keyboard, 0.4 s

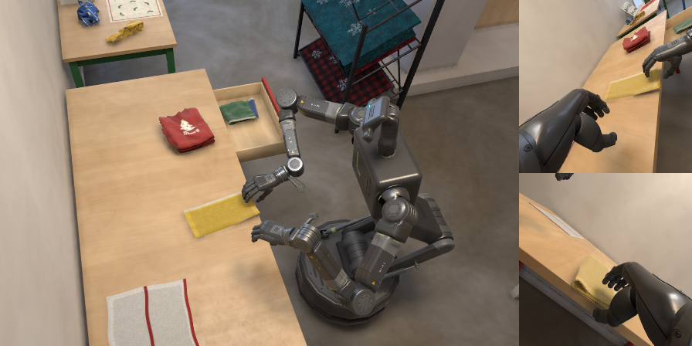R 64 1581 1107, -50 83 -24, -75 -56 -36, 51, tips 15 14 125, 21 79 125, 4 80 125, -13 80 122, -27 82 109. L 109 1450 850, -21 97 13, 82 24 -52, 39, tips 15 -19 124, 21 -74 126, 4 -74 126, -13 -74 122, -28 -77 110. Base. Camera 2383, 5 78 62, 100 -6 0

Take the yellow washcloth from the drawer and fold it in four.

R> a1 f13 s1 i3 l6 x7 thumb 0 2 0 index 0 -2 0 middle 0 -2 1 ring -1 -2 0 little 0 -2 0
